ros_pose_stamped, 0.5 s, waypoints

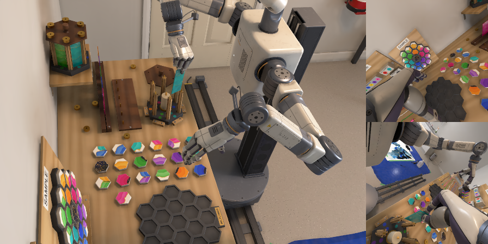R 405 77 271, 10 5 -99, -37 93 1, 0, tips 15 39 125, 17 51 126, 6 45 63, -10 43 56, -22 42 50. L 429 499 308, 0 0 -100, -100 0 0, 96, tips 15 12 123, 21 -106 124, 4 -106 125, -13 -107 122, -28 -104 102. Base. Camera 732 1134 1197, -22 -64 -74, -97 21 11
right_pose: {position: {x: 0.4048, y: 0.0765, z: 0.2708}, orientation: {x: -0.189, y: 0.980, z: 0.015, w: 0.052}}
right_gripper: {position: 0.0000}
right_thumb: {thumb_x: 0.0149, thumb_y: 0.0386, thumb_z: 0.1251}
right_index: {index_x: 0.0166, index_y: 0.0514, index_z: 0.1255}
right_middle: {middle_x: 0.0064, middle_y: 0.0452, middle_z: 0.0626}
right_ring: {ring_x: -0.0100, ring_y: 0.0430, ring_z: 0.0557}
right_little: {little_x: -0.0219, little_y: 0.0416, little_z: 0.0505}
left_pose: {position: {x: 0.4292, y: 0.4988, z: 0.3078}, orientation: {x: 0.707, y: -0.707, z: 0.000, w: 0.000}}
left_gripper: {position: 0.0960}
left_thumb: {thumb_x: 0.0151, thumb_y: 0.0120, thumb_z: 0.1231}
left_index: {index_x: 0.0211, index_y: -0.1057, index_z: 0.1242}
left_middle: {middle_x: 0.0040, middle_y: -0.1062, middle_z: 0.1253}
left_ring: {ring_x: -0.0125, ring_y: -0.1069, ring_z: 0.1215}
left_little: {little_x: -0.0281, little_y: -0.1044, little_z: 0.1022}
base: {forward: 0.0000, left: 0.0000, turn_left: 0.000}

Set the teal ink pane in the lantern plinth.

right_pose: {position: {x: 0.4047, y: 0.0764, z: 0.2569}, orientation: {x: -0.189, y: 0.980, z: 0.015, w: 0.052}}
right_thumb: {thumb_x: 0.0169, thumb_y: 0.0512, thumb_z: 0.1211}
right_index: {index_x: 0.0175, index_y: 0.0450, index_z: 0.1226}
right_middle: {middle_x: 0.0065, middle_y: 0.0452, middle_z: 0.0626}
right_ring: {ring_x: -0.0104, ring_y: 0.0424, ring_z: 0.0558}
right_little: {little_x: -0.0215, little_y: 0.0417, little_z: 0.0504}
base: {forward: 0.0000, left: -0.0002, turn_left: 0.000}
